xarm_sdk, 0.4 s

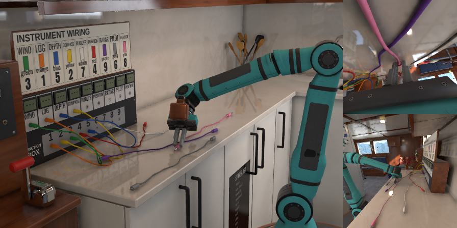R 480 236 20, -15 75 -64, -98 -19 0, 12. Camera -210 1647 541, 44 -86 -25, -89 -45 -2
arm.set_servo_cartesian([479.7, 235.8, 20.5, 179.9, 50.1, -78.9])
arm.set_gripper_position(92)

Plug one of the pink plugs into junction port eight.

arm.set_servo_cartesian([515.8, 221.3, 60.3, 179.7, 50.0, -87.8])
arm.set_gripper_position(0)
